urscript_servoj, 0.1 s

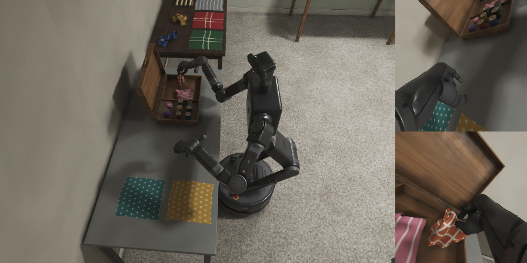R joints 38 11 43 89 22 -74 -40, 569 -508 927, 42 -5 -91, 90 -9 42, 0, tips 15 35 124, 17 50 125, 6 45 63, -11 43 56, -22 42 51. L joints 47 60 -37 111 78 -71 -6, 458 252 952, 0 0 -100, -71 71 0, 22, tips 15 -21 125, 15 -72 126, 7 -44 74, -10 -40 66, -21 -39 59. Torso joints 293. Base. Camera 288 1175 2336, 6 -62 -78, -100 -7 -2
servoj([0.6584, 0.1894, 0.7488, 1.5579, 0.3817, -1.2836, -0.6918]) # right
rq_move(255) # right
set_thumb([0.015, 0.035, 0.124]) # right
set_index([0.017, 0.050, 0.125]) # right
set_middle([0.006, 0.045, 0.063]) # right
set_ring([-0.011, 0.043, 0.056]) # right
set_little([-0.022, 0.042, 0.051]) # right
servoj([0.8258, 1.0555, -0.6532, 1.9439, 1.3639, -1.2316, -0.1105]) # left
rq_move(196) # left
set_thumb([0.015, -0.021, 0.125]) # left
set_index([0.015, -0.072, 0.126]) # left
set_middle([0.007, -0.044, 0.074]) # left
set_ring([-0.010, -0.040, 0.066]) # left
set_little([-0.021, -0.039, 0.059]) # left
set_torso([0.293])
set_base([0.000, 0.000, 0.0000])

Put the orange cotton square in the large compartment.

servoj([0.6335, 0.2225, 0.7140, 1.6011, 0.3894, -1.3326, -0.6324]) # right
set_thumb([0.019, 0.065, 0.111]) # right
set_index([0.023, 0.021, 0.109]) # right
set_ring([-0.011, 0.043, 0.055]) # right
set_little([-0.021, 0.041, 0.052]) # right
servoj([0.8271, 1.0558, -0.6525, 1.9445, 1.3648, -1.2328, -0.1101]) # left
rq_move(197) # left
set_base([0.000, 0.000, -0.0001])
